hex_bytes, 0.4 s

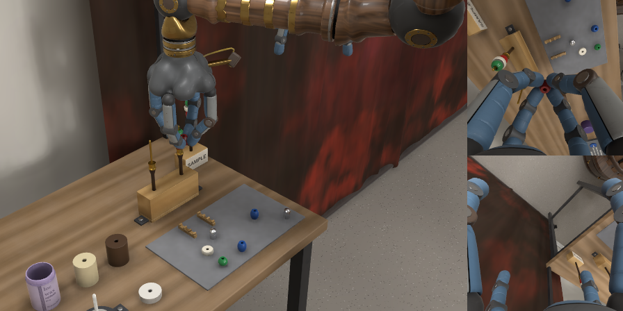R 186 574 1402, 0 100 0, -73 0 -68, 195, tips 0 -110 179, 109 0 179, 0 109 179, -109 0 179. L -96 643 1051, 0 100 0, 94 0 -34, 14, tips 0 16 178, 17 0 179, 0 -17 179, -16 0 179. Camera 852, 0 55 84, 100 0 0

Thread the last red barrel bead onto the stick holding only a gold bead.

80080080080080080000080080080080080080080080080080080080080C4D8696800800800FFF800800800800800800800800800800800800
